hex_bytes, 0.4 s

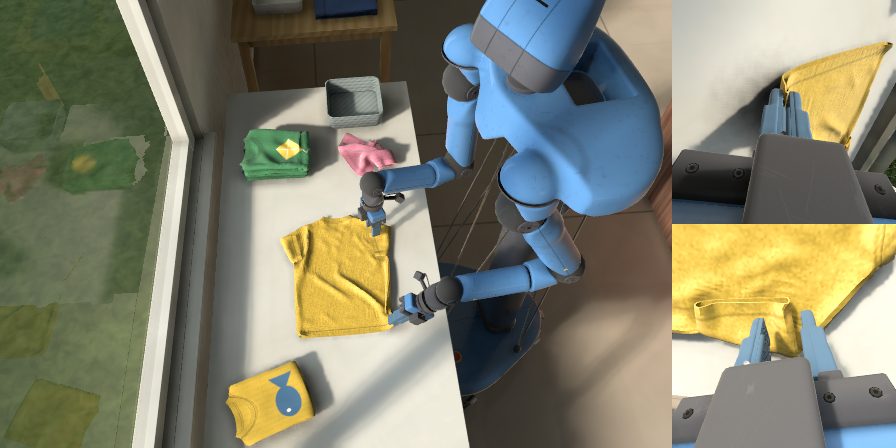R 44 1633 1096, 2 100 -3, -38 4 92, 33. L 93 1647 773, -67 74 -3, -74 -67 6, 4. Base. Camera 1676, -4 83 56, 100 5 0

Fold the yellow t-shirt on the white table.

8018068C1800800800A72800800800800800800EE5800800800
